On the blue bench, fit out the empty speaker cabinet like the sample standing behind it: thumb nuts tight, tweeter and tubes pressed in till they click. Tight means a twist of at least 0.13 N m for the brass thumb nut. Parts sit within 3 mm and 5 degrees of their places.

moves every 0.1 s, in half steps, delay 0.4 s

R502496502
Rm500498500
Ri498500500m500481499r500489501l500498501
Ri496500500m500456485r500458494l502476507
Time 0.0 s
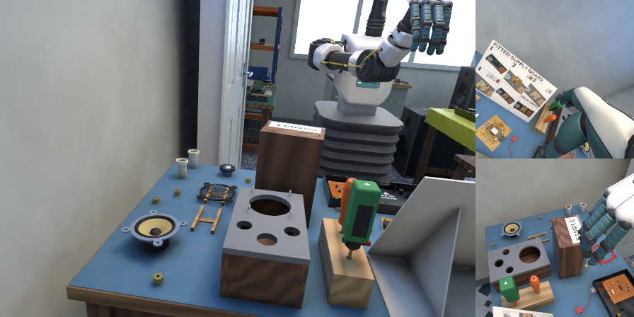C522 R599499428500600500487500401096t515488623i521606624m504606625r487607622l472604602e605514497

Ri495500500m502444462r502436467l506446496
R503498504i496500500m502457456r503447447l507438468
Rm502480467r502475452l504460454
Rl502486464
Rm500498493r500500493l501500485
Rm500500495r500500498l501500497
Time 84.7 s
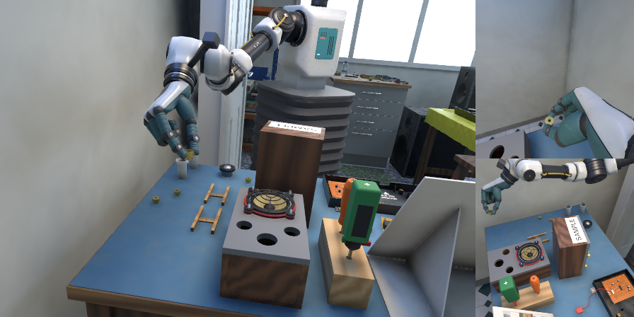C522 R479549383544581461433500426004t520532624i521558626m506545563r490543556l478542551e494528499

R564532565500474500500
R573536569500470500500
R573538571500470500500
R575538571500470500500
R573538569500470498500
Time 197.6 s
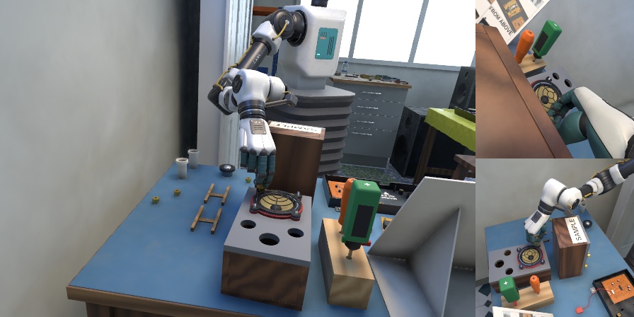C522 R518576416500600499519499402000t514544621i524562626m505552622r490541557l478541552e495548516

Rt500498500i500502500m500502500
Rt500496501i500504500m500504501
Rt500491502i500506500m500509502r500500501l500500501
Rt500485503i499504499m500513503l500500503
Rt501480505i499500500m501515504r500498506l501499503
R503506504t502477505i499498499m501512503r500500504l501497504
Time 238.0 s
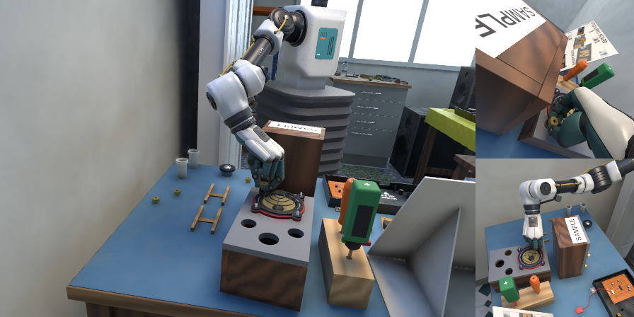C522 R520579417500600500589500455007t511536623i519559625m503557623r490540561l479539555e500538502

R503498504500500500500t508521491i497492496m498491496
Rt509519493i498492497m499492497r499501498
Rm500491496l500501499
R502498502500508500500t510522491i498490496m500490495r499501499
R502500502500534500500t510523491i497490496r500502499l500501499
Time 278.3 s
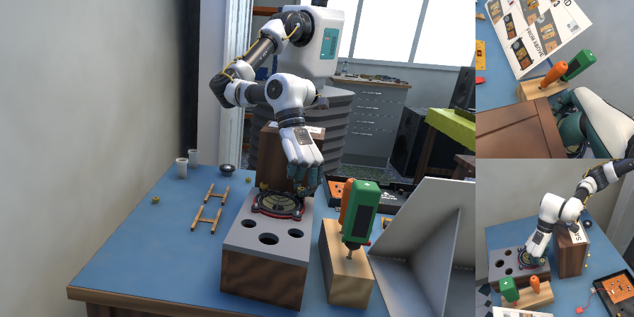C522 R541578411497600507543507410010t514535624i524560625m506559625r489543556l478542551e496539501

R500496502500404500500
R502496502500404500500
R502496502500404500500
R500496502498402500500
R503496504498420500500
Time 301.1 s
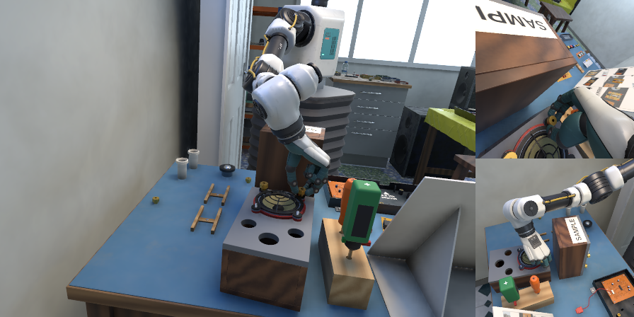C522 R541578410493600499598507520013t514534623i524562625m506561624r489543556l478542551e521530482

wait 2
Rt501501501i500501500m500503501r501497510l501497509
R501496504498510500500t502514496i499492497m500495498r501497509l501498507
R498496502498540500500t505530486i497483494m499486494r500499505l501499504
R498496502498574500500t505533483i497482493m499484492r500500497l501501498
R499494504500592500500t504527487i497484494m499489495r500500497
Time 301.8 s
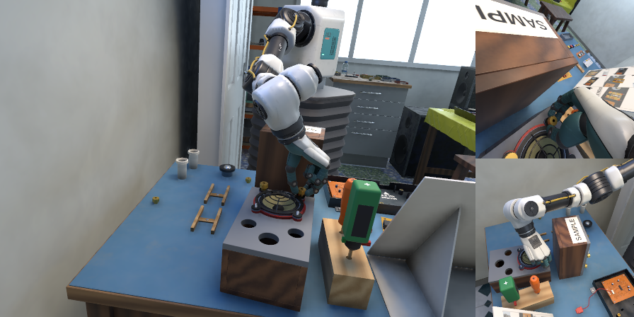C522 R541578410493600499598507520013t514534623i524562625m506561624r489543556l478542551e521530482

R501494504500596500500t503527487i497482493m500489495r500500497l501500498
R503494504500594500500t503527486m500488495r500500497l500500498
R503494504498594500500t502526487m500489495l500500498
R503494504498594498500t502523489i498484494m500491496r500501497l500500498
R502494502498594498500t501521491i498486495m500492497l500501498
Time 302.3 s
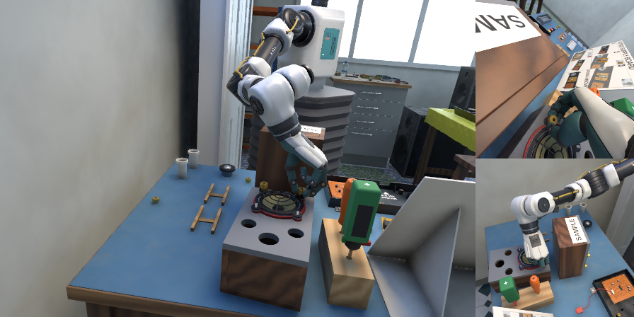C522 R540578410493600501598508482007t516538622i523561625m505559623r490541561l479540556e508534490

R502494502500574498500t501518492i499488495m501493497
R502494502500542500500t500517493i498489496m501494497r499501499
Rt500515494i498490496m501495497r499501499l500501499
Rt500511496i498493498m500496498
Rt500508497i499494498m500498499r500501499
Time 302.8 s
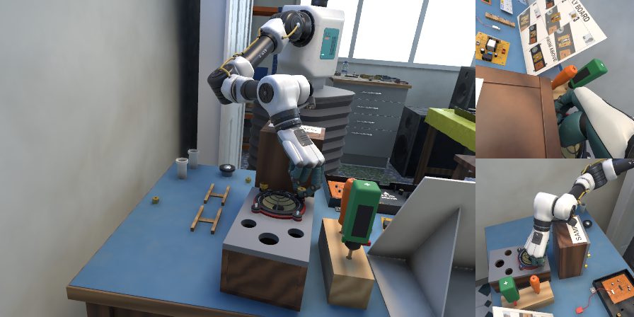C522 R540578411496600506558507419007t515537623i523561625m505559624r490541557l479540553e495536500

Rt501510497m500497499
Rt501511496i499493498
Rt501513495i498492497m500495498
Rt501514494i498491497
Rt501517494i498489497m499492497
Rt502518493i498488496
Rt502519493m500492497
Rt502518493
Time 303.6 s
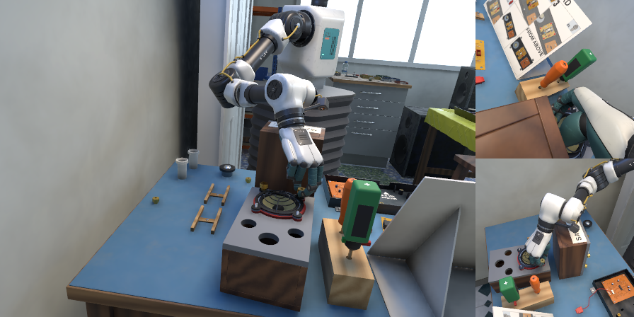C522 R541578411497600506542507409009t514536623i524560625m506559624r490543556l478542551e496539501

Rt501513496i499492498m500495498
R500494502500498500500t500504498i500497499m499498499
R500494502500492500500t500499500i500501500m499501500
R500496502500464500500t500498500i499503500m500502500
R500496502500432500500i499502500m500502500
R500496502500412500500
R500496502500408500500
R500496502500406500500
R502496502500404500500
R502496502500402500500
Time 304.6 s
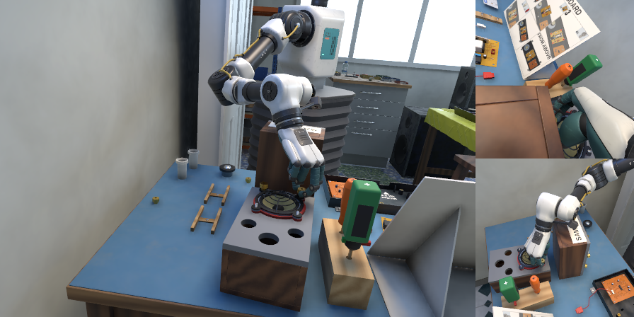C522 R540578411496600506560507420013t514534623i524563625m506561624r490543556l478542551e495536500

R500496502498402500500i500498499
R501496504498422500500
R503496506500456500500
hold
R499496506500498502500
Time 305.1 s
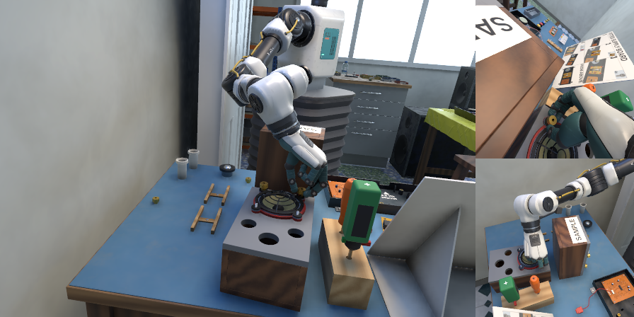C522 R540578410493600501599507485014t514534623i524564626m505562624r490543556l478542551e509534489

hold
Rt501501501i500502501m501498501r500497510l501497509
R501496504500502500500t502514496i499494498m500494498r500498509l501498507
R499496504500510500500t505530487i498485495m500487494r500499505l501499504
R499496504498540500500t504527488i498486495r500500497l501500498
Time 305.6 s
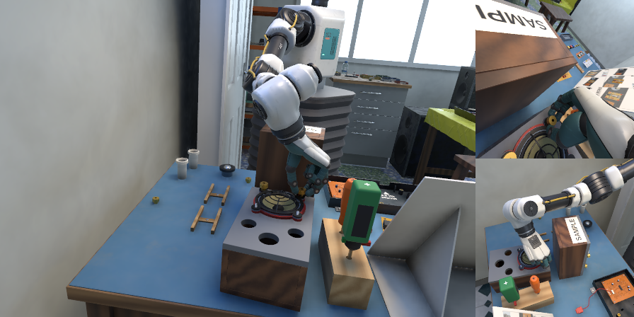C522 R541578410494600499598506520014t514533623i524563625m505562624r490543556l478542551e521530482

R499496504498572500500t504522490i498489496m500491495r500500497l501500497
R499496506498592500500t504524489i497487495m500493496r500500497
R502494508500596500500t505527487i497484494m500490496r500500497l500500498
R503494506500594498500t505527487i497482493m499489495l500500498
R503496506500594498500t505526488i498483494m499489496r500501497l500500498
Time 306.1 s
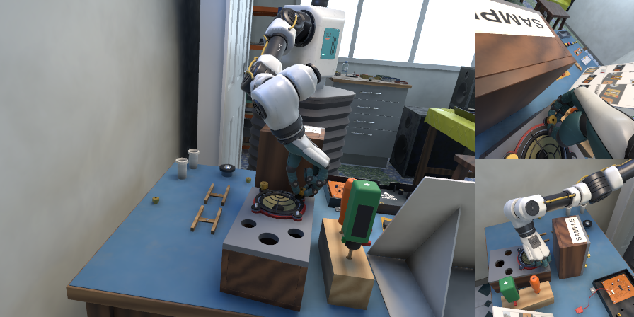C522 R540578410493600499599507511007t514537623i524561625m506557623r490541563l479540557e518531484

R503496506498594498500t505523490i498485495m500491496l500501498
R503496504498594500500t505521491i498488496m501494497
R505494503500576500500t506517494i497490497m501495498r499501499
R505494503500544500500t505514495i497491497m500496498l500501499
Rt505512496i498492498m500497499r500501499
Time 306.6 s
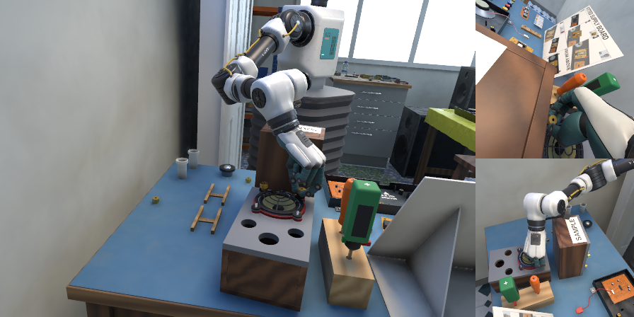C522 R540578411494600505580507440006t513538623i524561625m505556623r490540558l479539553e497534497

Rt505510497i499493498m500498499r500501499l500501499
Rt504509497m500498500
Rt503507498i499494498m500499500
R504496501500498500500t500503499i499498499
R504496501500490500500t499499500i500501500m500501500
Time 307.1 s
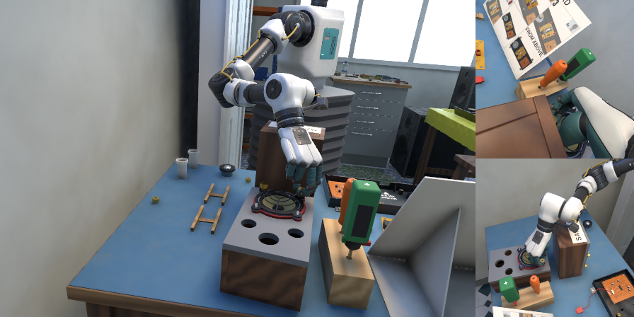C522 R540578411497600506541507409008t514537623i524562625m506558624r490542557l478541551e496538501

R505498503500462500500t500497500i500503500m500503500
R503496504500432500500i500503500
R502496502500412500500
R502496502500404500500i500499500
R502498502500404500500
R502496502500404500500
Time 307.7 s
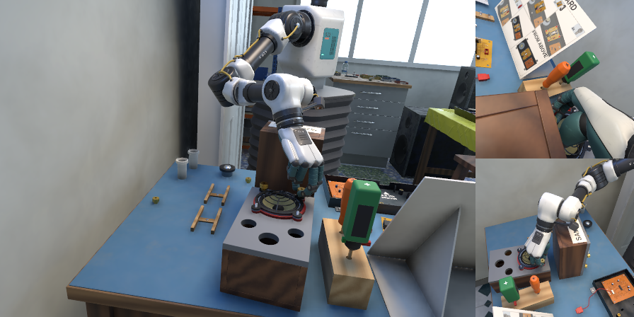C522 R540578411496600506554507416013t513534624i524564625m506559624r490542556l478542551e495538501

R500496502500402500500m501500499
R500496502500404500500
R501496504500422500500
R503496506500454500500
Rm499500500
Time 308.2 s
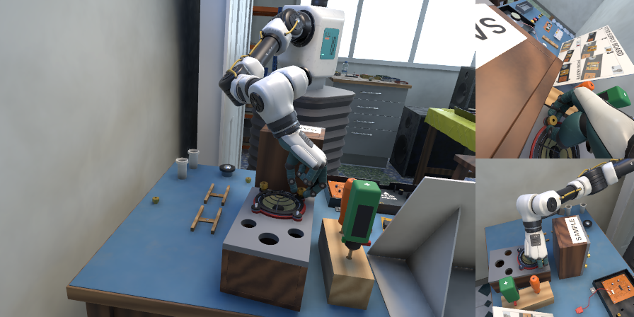C522 R540578410493600502597507477014t514533623i524563625m506561624r490542556l478542551e504534492

hold
Rt499501499
hold
hold
hold
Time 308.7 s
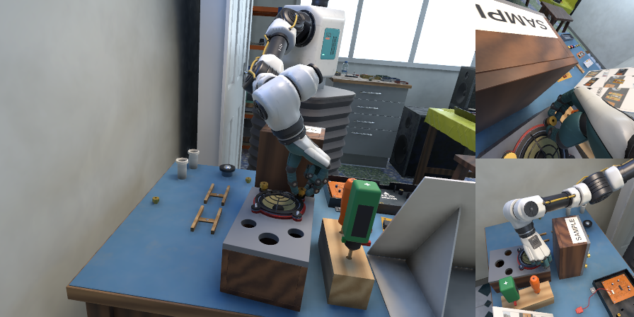C522 R541578410493600499598507521015t514533624i524563625m506561623r490542556l478542551e521530482

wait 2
R499496506500502500500t502501502i499496501m501498502r500498510l501497509
R499496504500510500500
R499496504498540500500t502497501i499500500m500502501
R497498505498574502500t502512495i499494497m500496497r500500501l500501501
R497498507500592500500t503524489i498488494m499490494r500500497l501500497
R499496504500596498500t503524490i498487495l501500497
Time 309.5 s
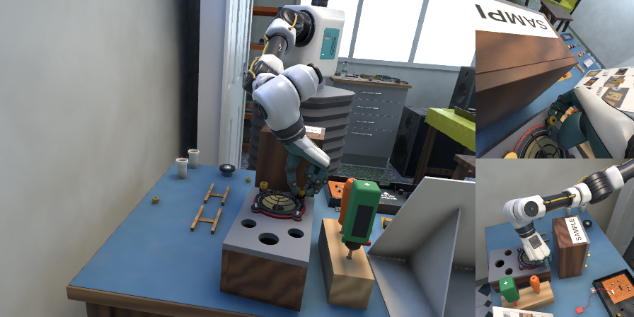C522 R541578410493600499598507520014t513533623i524563625m506562624r490542557l478541552e521530482

R503494504500596498500t504527487i497484493m499486493r500500497l501500497
R503494504498594500500t505529485i497483493m499485493r500500497l501500497
R502494502498594500500t505529486i497482493m500484493
R502494502498592500500t505527487i497483494m500486494r500500497l500500498
R502494502500576498500t503520492i497487496m500490496r500501497l500500498
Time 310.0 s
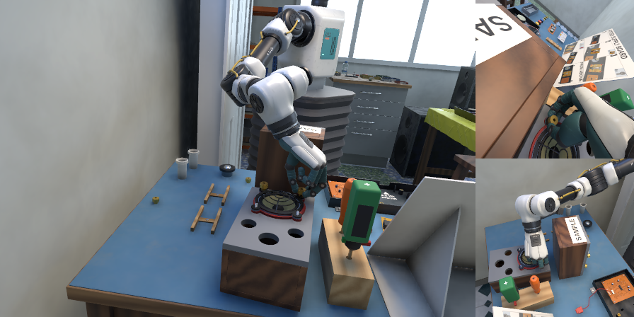C522 R540578411493600503594508467008t515538622i524560625m506561624r490540563l479539557e503535493

R502494502500542498500t502516494i498490497m499492497l500500498
Rt502513496i498492497m500494498r500501498l500501498
Rt502509497i499494497m500496498r500501498
Rt502507498i499495498m500497499
Rt501506498i499496499m500498499r499501499l500501499
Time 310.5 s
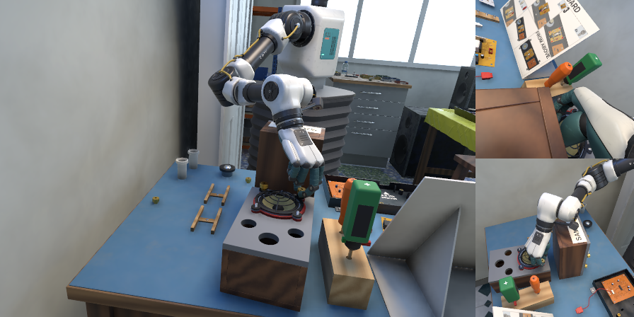C522 R541578411497600506547507412007t515537623i524560625m506559624r490540559l479539554e496538501

Rt501508498i499495499m500497499r499501499
Rt501509497i498494498
Rt501511497i499492498m500495498r500501499l500501500
Rt501510497
Ri499493498r500501500
Rt501509497m500496499
Rt501507498i498495498m500497499
Rt501505499i499496499m500498500
Rt500502500i500499500m500499500
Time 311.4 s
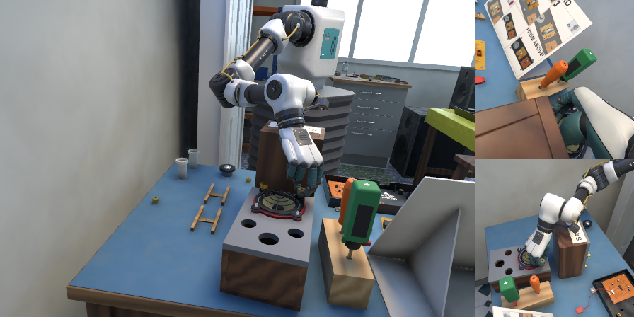C522 R541578411497600506542507410009t515536624i524560625m506560625r490543556l478542551e496539501

R500496502500492500500t500499500i500501500m500501500
R500496502500464500500t500497500i500503500m500503500
R500496502500432500500m500503499
R500496502500412500500
R500496502500406500500
R500496502500404500500
R502496502498404500500m500499500
R502496502498404500500
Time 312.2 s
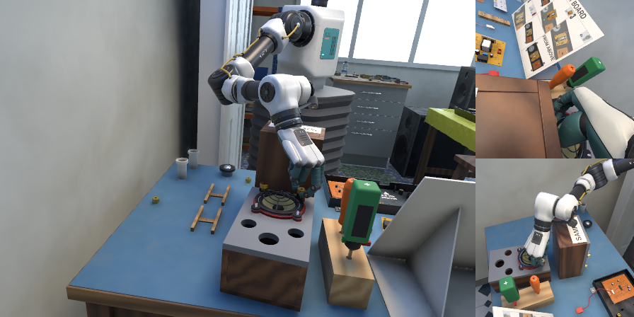C522 R540578411495600506566507425015t515533624i524563626m506563625r490543556l478542551e495536500

R500496502498404500500
R503496504500422500500i500501500r500499501l500499501
R503496506500456500500
R501496506500484502500t500499500r500499501
R497496505r500500501l501500501
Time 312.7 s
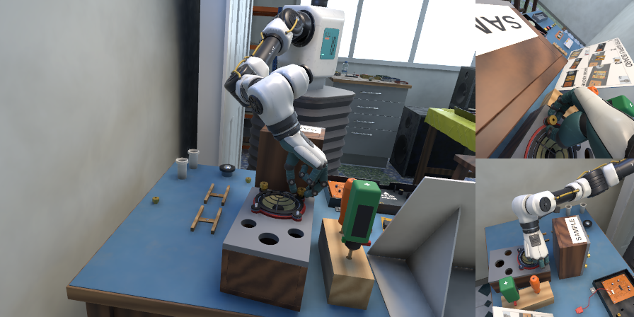C522 R540578410493600500600507493016t515532624i524564626m506563624r490543556l478542551e509534489

Rt500499500m500501501r500500502l501500502
hold
Rr500500502
Rr500499501
hold
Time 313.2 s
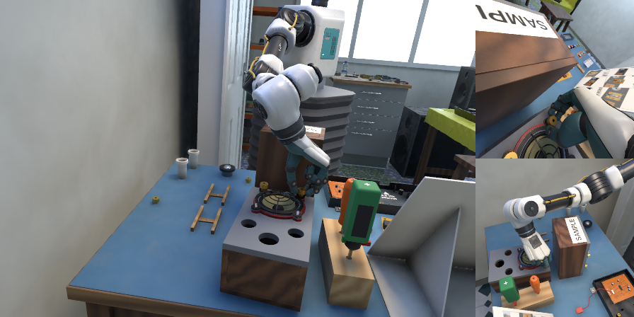C522 R540578410493600499598507521016t515532624i524565626m506562624r490542557l478541552e521530482

R501498506t499499500
hold
Rt499498500
R499496504
hold
Rt500502501i499495500m501496500r500499506l501498506
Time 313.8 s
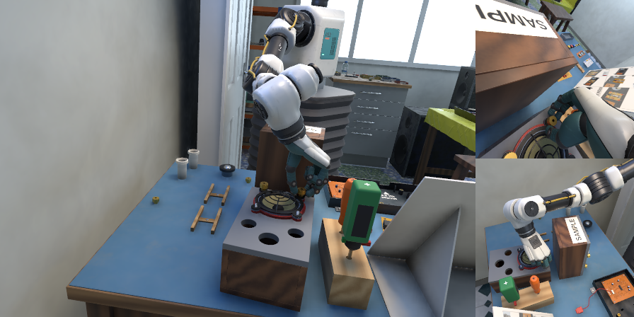C522 R541578410493600499598507520017t515532624i524565626m506563625r490541560l478541554e521530482

R501496504500502500500
R501496504500510500500
R498498502500540500500t501506498i499495498m500497498r500500501l500500501
R496498503498572500500t501510496i499494497m499495497r500500497l500500497
R497496505498594500500t501506497i499496498m499497498l501500497
R499494506500596498500t501507497i499494498m499496498r500500497
R501494504500594498500t502514495i498489497m500492497r500500497l501501497
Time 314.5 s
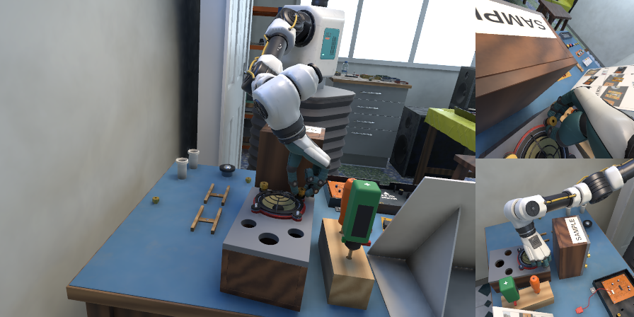C522 R541578410493600499598507516013t515533625i524561626m507561626r490540566l479539560e520531482

R501496504500592500500t504524490i498484494m500487494
R503494504498594500500t505527488i497483493m499485493r500500497
R501494504498594500500i497483493r500501497l500500498
R501494504498576498500t504524490i497484494m499487494l500500498
R500494502498542500500t503522491i498486495m501490495r500501498
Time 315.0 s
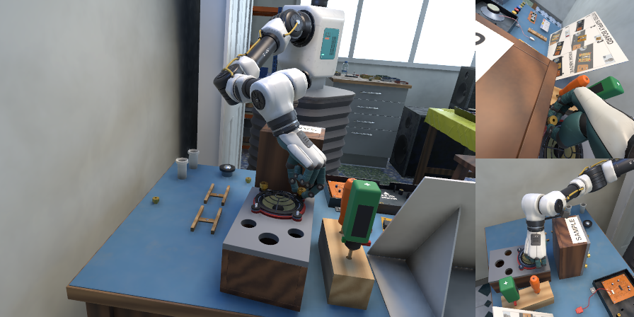C522 R540578411494600504584507446010t514536623i523561625m506560625r490540561l479539556e500535495

Rt501519492i498487495m501492496r500501498l500501498
Rt501515494i498490496m501493497
R503494504500500500500t500512496i498492497m500495498
Rt499510497i498493498m500496498r499501499l500501499
Rt499508497m500496498
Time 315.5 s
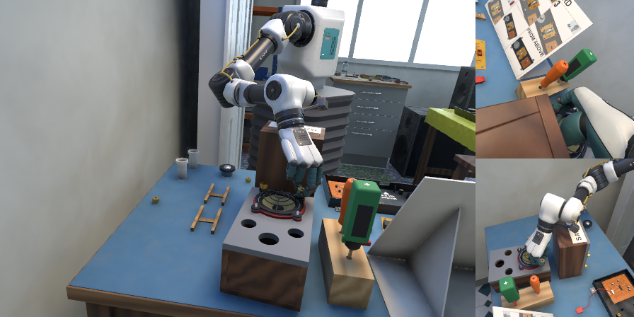C522 R541578411497600506542507409007t516537623i524560625m506558624r490541558l479540553e496538502

Rt499506498i498495498m500497498
R500494502500498500500t500502499i500498499m500499499r501500500
R500496502500490500500t500499500i500501500m500501500l500499501
R500496502500462500500t500497500i501503500m500503500
R501496504500432500500
R500496502500414500500
R500496502500408500500
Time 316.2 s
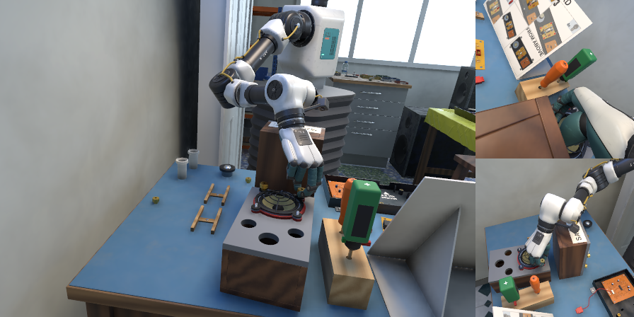C522 R541578411497600506542507410010t516535623i524561625m506559624r490542556l478541551e496539502

R500496502500406500500
R500496502500402500500i500499500
R502496502500404500500
R502496502500404500500
R503496504500422500500
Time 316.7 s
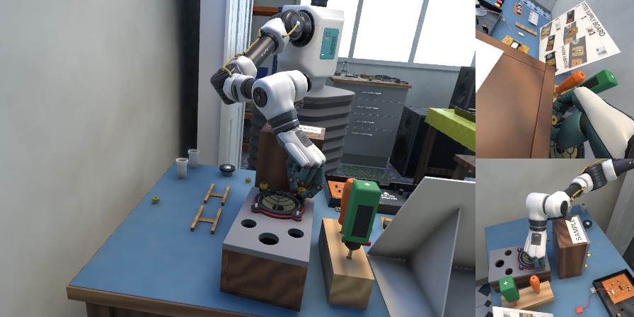C522 R540578411494600504585507448016t515533623i525564625m506562625r491542556l478540552e498535497

R503496506500454500500
Rt500499500r499499502l501500501
hold
hold
Ri499501500m500501500r500500502l500500501
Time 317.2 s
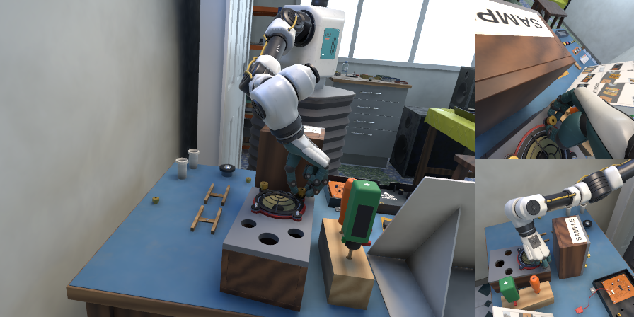C522 R541578410494600499598506518015t516532623i525563625m506562625r491542556l478540552e519531483

hold
R501496504500502500500t499501501i499497500m500497501r500499508l500499507
R501496504500504500500
R499496504498524500500t499502501
R499496504498558502500t500504499i499497499m500498499r500500501
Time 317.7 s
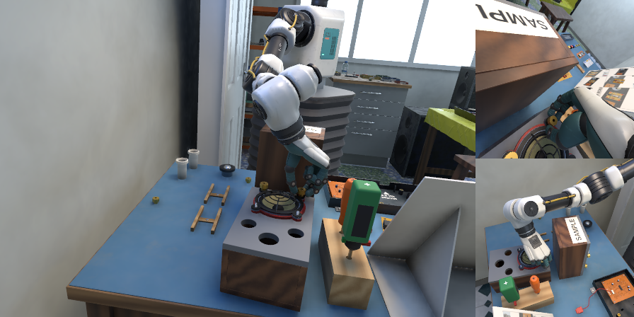C522 R540578410493600499598507521016t516532623i525563625m506563625r490541559l479540553e521530482

R497496505500586502500t502518493i498491496m500492495r500500498l501500498
R499496504500596500500t504526489i497487495m500488493r500500497
R501496504498594498500t504522490r500500497
R503494504498594498500t504522490i498487495m499488494r500500497l501500497
R503494504498594498500r500500497
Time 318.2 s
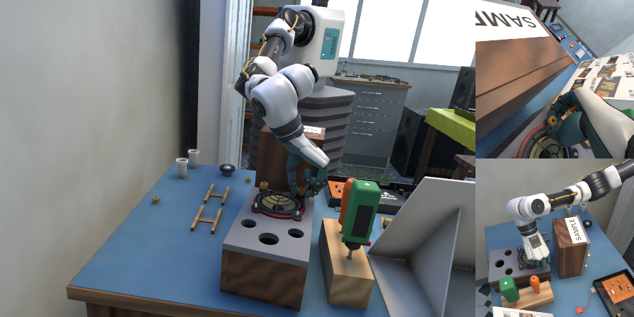C522 R541578410492600500600508497012t514534624i524561625m506561625r490540566l478539560e515533485

R503494504500594498500t504521491m499489495r500500497
R502494502500586500500t503520492i497488496m500490496r500500497l500500498
R502494502500560500500t503518493i497489496m500492496l500500498
Rt503516494i498490497r500501497l500500498
Rt503515494i498491497m501494497l500501498
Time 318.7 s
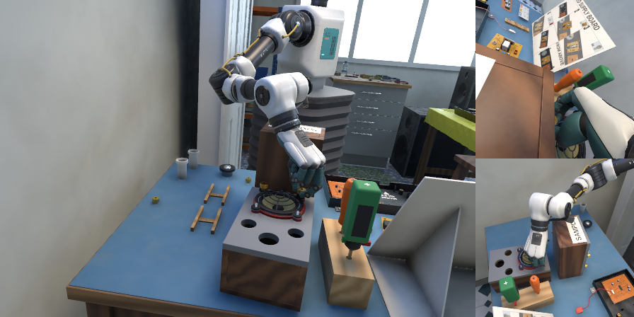C522 R540578411495600505569507428007t515537623i524560625m505559624r490540561l479539555e496535498

Rt503514495i498492497
Rt503513495m501495498r499501499
Rt503512496i499493497m500495498r499501499l500501499
Rt503511496
R502494502t503513495i499492497r500501499l500501499
Rt503515494i498491497m499493497r500502499l500501499
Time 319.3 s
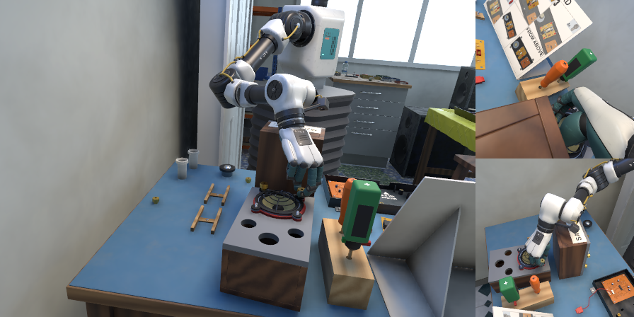C522 R541578411497600507542507409008t515536623i524560625m506559624r491541558l479540552e496539501

Rt503517493m499492496
Rt503519492i497489496
Rm500492496
Rt504521492i498487496m500490496
Rt502511496i499493498m500495498
R500494502500498500500t501500500i501500500m500501500
R500494502500478500500t500498500i500503500m500503500
R500494502500448500500
R500494502500422500500
R500496502500408500500
R500498502500404500500
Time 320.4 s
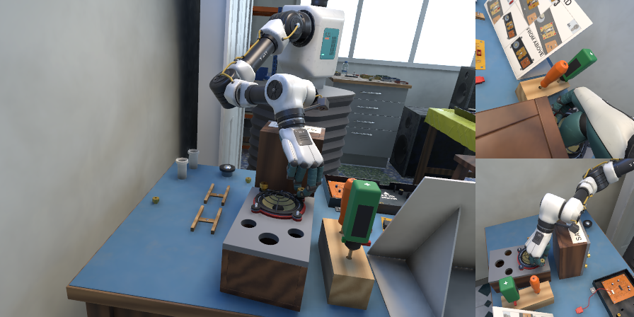C522 R541578411497600507542507410009t515535623i524560625m505559624r490543556l478542551e496539501

R502498502500404500500
R500498502500404500500i499499499
R500496502500404500500
R503496504500410500500
R503494506500438500500
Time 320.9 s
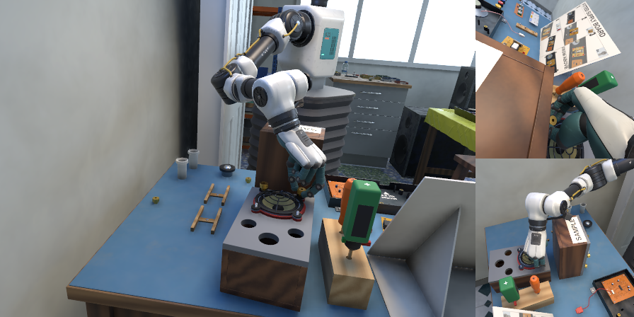C522 R540578411494600504586508449013t515534623i524563625m505561624r490543556l478542551e499535495

Ri500498500
hold
hold
hold
hold
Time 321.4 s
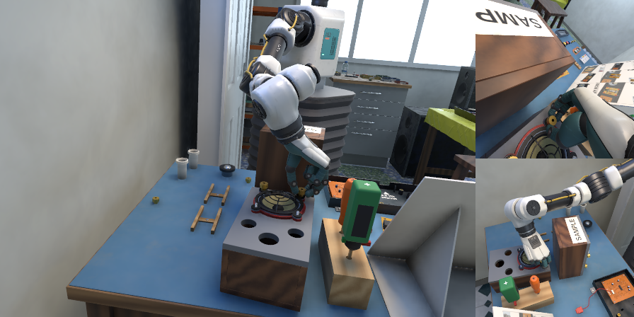C522 R541578410494600499598506517014t515533623i524563624m505561624r490543556l478542551e520530482

R503498504498502500500t500501501i500501500m501498501r500497510l501497509
R501498504498510500500t501510498i499495499m501496499r500497509l501497508
R498498502498540500500t502519493i498491497m500492496r500499504l501499504
R498496502500572500500t502518493m500493496r500500497l501500498
R499496504500594500500t503519492i498490496m500492496r500500497
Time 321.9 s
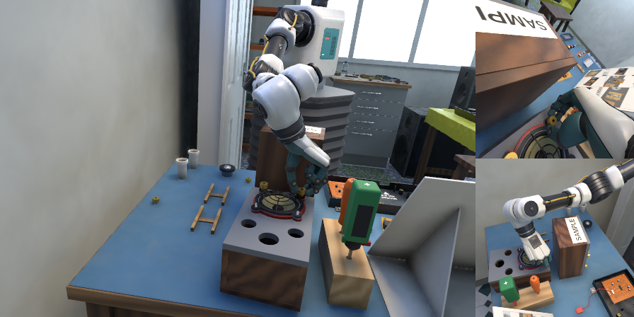C522 R541578410493600499598507520013t515534623i524562625m505561624r490543556l478542551e521530482

R501496506500598498500t503521491i498487496m500491496r500500497l500500498
R503496506500596498500t503523489i498485495m499489495r500501497l500500498
R503496504500594498500t504526487i498484494m499488494l500501498
R503496504498594500500t504527487m499487494r500501497l500501498
R505494503498594500500i497484494m500487494l500501498
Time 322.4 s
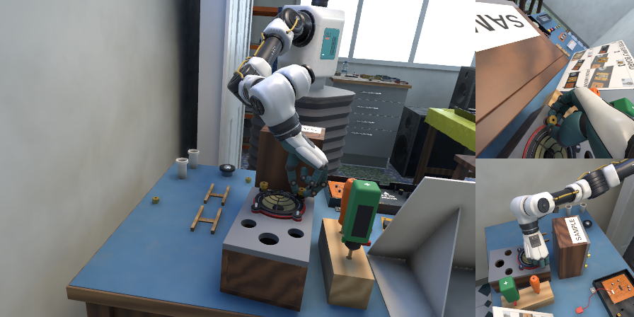C522 R540578410492600502598508481009t515537623i523562625m506559624r490540561l479539555e508534490

R504494501498574500500t504525489i497486495m500488495r500501498
R504494501500542500500t503523490m500489495l500501499
Rt504521491i497489496m500490496r500501499l500501499
Rt503518493i497491497m500492497r499501499
Rt503515495i498492498m500494498
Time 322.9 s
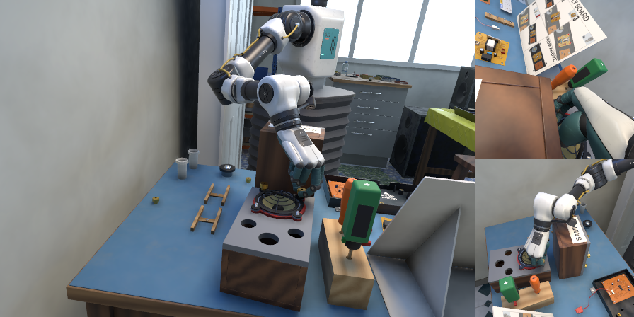C522 R540578411496600506557507418007t515537623i525560624m505559624r490541557l479540552e495536500

Rt502510497i499495498m500496498
R502496502500496500500t501503499i500498499m500498499r501500500
R502496502500488500500t500499500i500501500m500501500
R502496502500460500500t500498500i500503500m500503500
R500496502500430500500
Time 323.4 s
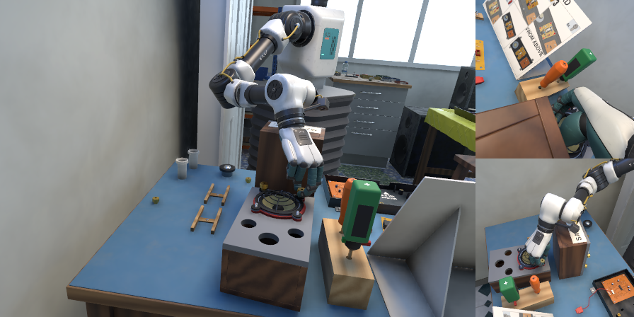C522 R541578411497600506541507409008t514536623i524560625m506559624r490543556l478542551e496539502

R500496500500410500500i500501500
R500496500500406500500i500499500
R500496500500404500500
R500498502500404500500t500500499
R500498502500404500500m500499500
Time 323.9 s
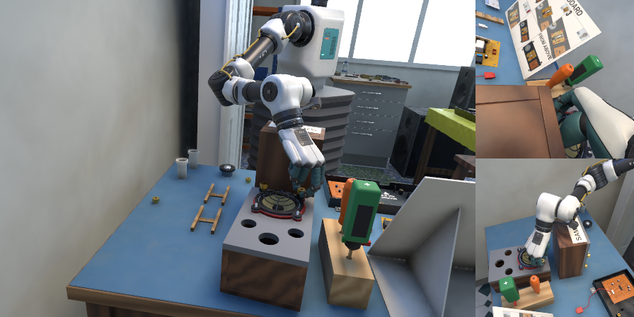C522 R541578411496600505561507421014t514534623i524562625m506562625r491543556l478542551e495536500

R500496502500404502500
R503494504500424500500
R503494506500458500500i500498499
hold
Rt500501500
